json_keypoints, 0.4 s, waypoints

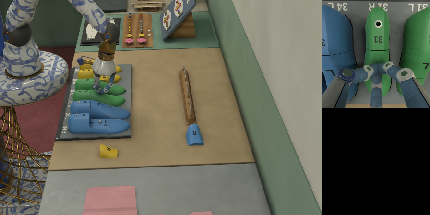R 379 -172 71, -24 1 -97, 48 87 -11, 0, tips 0 -4 145, 5 4 145, -5 4 146. Base. Camera 565 -1792 1078, 3 83 -56, 100 -4 -2
{"arm": {"points": [407.7, -173.4, 187.9, 374.6, -181.0, 72.3, 384.2, -163.6, 70.2], "thumb": [0.0, -4.1, 144.8], "index": [4.6, 3.7, 145.3], "middle": [-4.9, 3.7, 146.0]}, "base": [0.0, 0.0, 0.000]}

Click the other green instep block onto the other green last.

{"arm": {"points": [404.8, -173.0, 171.2, 356.2, -207.8, 59.1, 396.6, -135.4, 50.2], "thumb": [0.0, 32.7, 109.9], "index": [-37.8, -21.9, 89.6], "middle": [37.8, -22.1, 88.0]}}
